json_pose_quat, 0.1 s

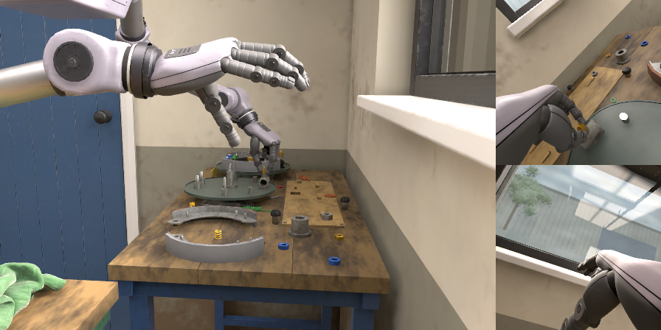R 380 -256 310, 70 26 -67, 71 -17 68, 96, tips 15 -12 123, 26 105 124, 5 106 125, -16 106 122, -40 102 103. L 330 452 89, 0 1 -100, -95 31 0, 1, tips 14 -35 124, 21 -57 125, 5 -43 64, -12 -41 57, -27 -39 52. Base. Camera 423 -826 346, -11 98 -19, 99 11 0
{"right": {"position": [0.380, -0.256, 0.310], "rotation": [0.157, 0.665, 0.625, 0.377], "gripper": 0.096, "thumb": [0.015, -0.012, 0.123], "index": [0.026, 0.105, 0.124], "middle": [0.005, 0.106, 0.125], "ring": [-0.016, 0.106, 0.122], "little": [-0.040, 0.102, 0.103]}, "left": {"position": [0.330, 0.452, 0.089], "rotation": [0.002, -0.586, 0.810, 0.004], "gripper": 0.001, "thumb": [0.014, -0.035, 0.124], "index": [0.021, -0.057, 0.125], "middle": [0.005, -0.043, 0.064], "ring": [-0.012, -0.041, 0.057], "little": [-0.027, -0.039, 0.052]}, "base": [0.000, 0.000, 0.000]}

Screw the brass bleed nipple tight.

{"right": {"position": [0.381, -0.256, 0.310]}, "left": {"position": [0.332, 0.453, 0.089], "rotation": [-0.002, -0.428, 0.904, 0.005], "gripper": 0.000, "thumb": [0.018, -0.055, 0.117], "index": [0.020, -0.039, 0.117], "middle": [0.005, -0.044, 0.063], "ring": [-0.012, -0.042, 0.056], "little": [-0.027, -0.040, 0.051]}}
